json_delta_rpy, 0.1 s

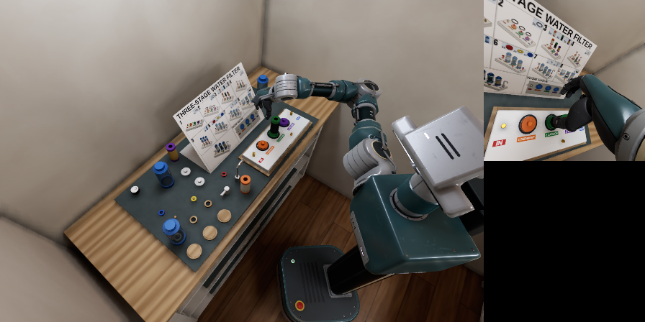R 309 -532 218, -1 -1 -100, 40 -92 1, 52, tips 15 13 124, 24 80 125, 7 80 125, -10 40 66, -21 39 59. Base. Camera 429 215 954, -2 -57 -82, -100 5 0

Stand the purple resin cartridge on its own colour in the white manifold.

{"arm": {"position": {"x": 21.3, "y": 8.7, "z": 5.4}, "rotation": {"roll": -0.2, "pitch": 0.4, "yaw": 1.3}}}
